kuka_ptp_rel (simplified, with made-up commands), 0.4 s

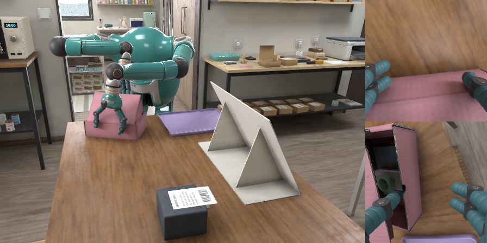R joints 116 43 -75 133 -109 97 114, 401 -17 120, 40 1 -92, -92 0 -40, 66, tips 0 -43 145, 12 40 146, -12 40 147. L joints 105 31 -63 64 -104 83 -42, 639 -1 58, 14 -14 -98, -12 -99 12, 94, tips 0 56 145, 12 -55 146, -12 -55 146. Torso joints 371. Base. Camera 1697 445 545, -92 -12 -38, -13 99 2

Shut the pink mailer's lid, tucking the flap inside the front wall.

R: PTP_REL {A1 4.51, A2 3.31, A3 8.31, A4 -12.90, A5 15.12, A6 1.57, A7 -14.52}
R: GRIP(64.3)
R: SET_thumb({thumb_x 0.0, thumb_y 1.1, thumb_z 0.3})
L: GRIP(94.1)
